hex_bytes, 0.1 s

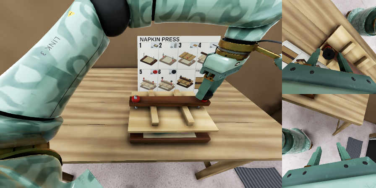R 394 209 -112, -2 91 42, 86 -20 47, 50. L 217 201 238, -2 100 0, -87 -2 -49, 56. Base. Head 34 41. Camera 358, 0 66 75, 100 0 0

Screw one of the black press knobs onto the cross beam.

8008008008008008008B48007F880780080080085B800800800800800
